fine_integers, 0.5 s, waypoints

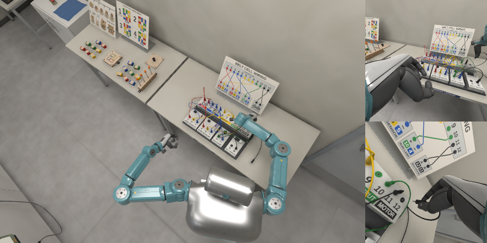R 591 -159 980, -21 -29 -93, 86 -51 -4, 1, tips 17 35 125, 16 57 126, 7 45 63. L 377 323 1061, 7 -70 -71, -100 -9 0, 9, tips 18 -30 106, 18 -64 108, 6 -43 74. Base. Camera -11 54 2387, 37 18 -91, 16 -98 -13
59103,-15903,97980,25615,14746,-5009,56,1703,3529,12492,1585,5659,12605,655,4512,6308,37652,32300,106089,18520,-16881,7669,894,1769,-2997,10611,1769,-6434,10775,636,-4348,7449,0,0,0

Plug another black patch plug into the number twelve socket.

60234,-15821,93004,24516,13177,-6487,30,1633,4916,12032,1832,4154,12066,650,4506,6354,37650,32308,106094,18515,-16879,7676,869,1774,-3017,10630,1764,-6430,10776,634,-4358,7471,-3,-5,-1
